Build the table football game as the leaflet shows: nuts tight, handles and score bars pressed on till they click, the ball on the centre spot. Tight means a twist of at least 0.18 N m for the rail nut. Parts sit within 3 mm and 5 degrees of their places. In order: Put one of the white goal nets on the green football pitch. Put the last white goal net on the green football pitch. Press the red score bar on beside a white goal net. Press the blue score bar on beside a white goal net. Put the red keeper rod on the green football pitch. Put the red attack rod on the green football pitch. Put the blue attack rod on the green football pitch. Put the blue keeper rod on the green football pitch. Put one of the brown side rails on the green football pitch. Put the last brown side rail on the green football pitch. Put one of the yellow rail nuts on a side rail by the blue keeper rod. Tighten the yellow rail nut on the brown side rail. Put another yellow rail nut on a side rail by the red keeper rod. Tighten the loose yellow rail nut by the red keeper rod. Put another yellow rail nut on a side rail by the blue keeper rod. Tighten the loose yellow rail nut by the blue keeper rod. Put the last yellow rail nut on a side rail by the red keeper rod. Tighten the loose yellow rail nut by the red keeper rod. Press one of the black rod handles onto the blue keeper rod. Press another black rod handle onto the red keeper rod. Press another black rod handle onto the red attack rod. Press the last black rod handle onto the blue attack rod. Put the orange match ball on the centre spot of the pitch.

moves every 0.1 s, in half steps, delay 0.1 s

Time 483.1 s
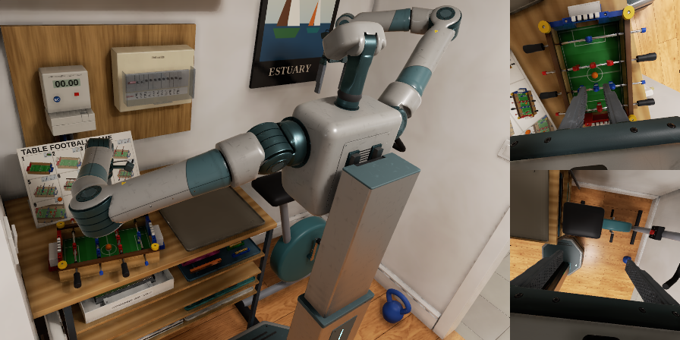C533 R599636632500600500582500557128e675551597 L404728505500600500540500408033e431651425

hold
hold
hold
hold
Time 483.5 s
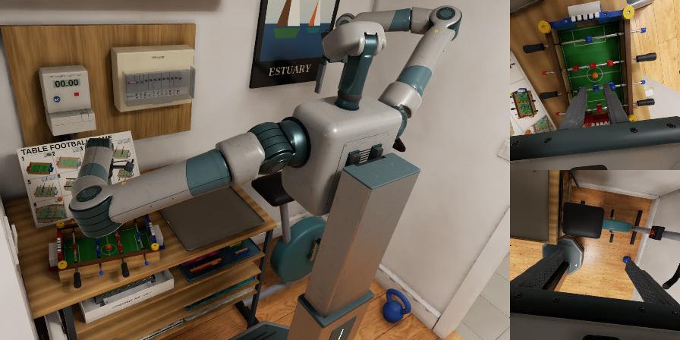C533 R599636632500600500582500557128e675551597 L404728505500600500540500408033e431651425

done
